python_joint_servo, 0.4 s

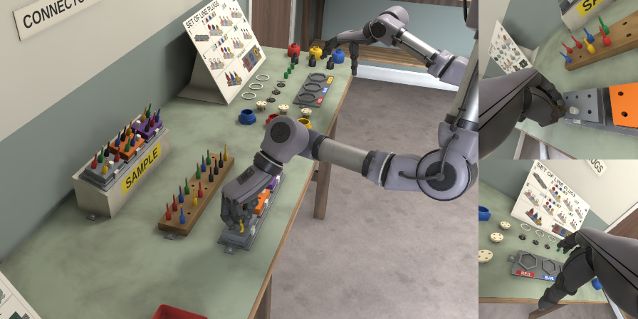R joints 0 -10 110 -11 -60 2, 514 -233 142, 23 0 -97, 97 -10 23, 96, tips 15 -12 123, 26 105 124, 5 106 125, -16 106 122, -40 102 103. L joints -7 22 95 -15 -74 53, 393 500 54, -16 14 -98, -65 -76 0, 2, tips 15 -39 123, 21 -56 125, 5 -57 125, -12 -42 56, -28 -39 52. Torso joints 547. Base. Camera -78 1185 786, 47 -68 -56, -82 -57 0
right.servo_j([0.001, -0.179, 1.921, -0.198, -1.040, 0.040])
right.gripper.move(0.096)
right.move_thumb(0.015, -0.012, 0.123)
right.move_index(0.026, 0.105, 0.124)
right.move_middle(0.005, 0.106, 0.125)
right.move_ring(-0.016, 0.106, 0.122)
right.move_little(-0.040, 0.102, 0.103)
left.servo_j([-0.114, 0.384, 1.659, -0.259, -1.299, 0.929])
left.gripper.move(0.002)
left.move_thumb(0.015, -0.039, 0.123)
left.move_index(0.021, -0.056, 0.125)
left.move_middle(0.005, -0.057, 0.125)
left.move_ring(-0.012, -0.042, 0.056)
left.move_little(-0.028, -0.039, 0.052)
torso.move(0.547)
base.move(0.000, 0.000, 0.000)

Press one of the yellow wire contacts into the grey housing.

right.servo_j([-0.002, -0.173, 1.926, -0.194, -1.043, 0.041])
left.servo_j([-0.133, 0.350, 1.607, -0.301, -1.234, 0.954])
left.gripper.move(0.000)
left.move_thumb(0.018, -0.069, 0.108)
left.move_index(0.020, -0.039, 0.117)
left.move_middle(0.005, -0.039, 0.115)
left.move_ring(-0.012, -0.043, 0.056)
left.move_little(-0.028, -0.040, 0.051)
